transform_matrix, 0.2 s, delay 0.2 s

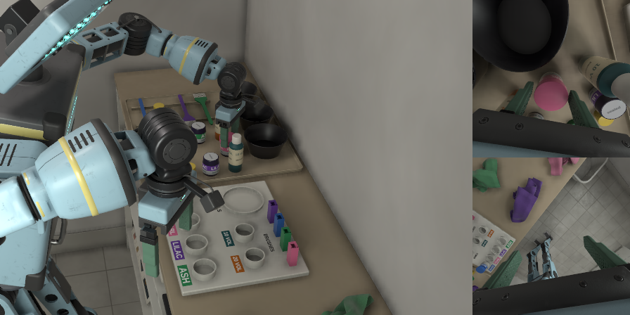R 341 -438 441, 0 0 -100, -42 -91 0, 110. L 498 442 62, 0 0 -100, -47 -88 0, 62. Base. Camera 369 -1248 1194, 7 81 -58, 100 -6 4
right matrix: 0.907 -0.422 -0.001 0.341 -0.422 -0.907 -0.002 -0.438 0.000 0.002 -1.000 0.441; gripper: 0.110
left matrix: 0.881 -0.474 0.001 0.498 -0.474 -0.881 0.003 0.442 -0.001 -0.004 -1.000 0.062; gripper: 0.062
base: 0.000 0.000 0.000

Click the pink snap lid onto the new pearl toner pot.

right matrix: 0.907 -0.422 -0.001 0.340 -0.422 -0.907 -0.001 -0.439 0.000 0.001 -1.000 0.441
left matrix: 0.881 -0.473 0.001 0.496 -0.473 -0.881 0.003 0.442 -0.001 -0.003 -1.000 0.078
